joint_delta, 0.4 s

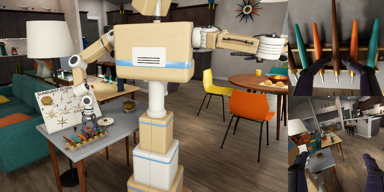R joints 105 123 -100 101 -56 70 144, 233 -452 494, 54 83 -14, 79 -56 -27, 126, tips 0 -74 146, 0 74 147. L joints -38 56 -89 93 40 -32 -134, -209 380 29, -8 3 -100, 93 -35 -8, 23, tips 0 20 146, 0 -19 147. Torso joints 699. Base. Camera -1069 -385 637, 87 38 -31, 40 -92 -2

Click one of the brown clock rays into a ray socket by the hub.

L500500500500500500500488t500494500i500507500 B500500500
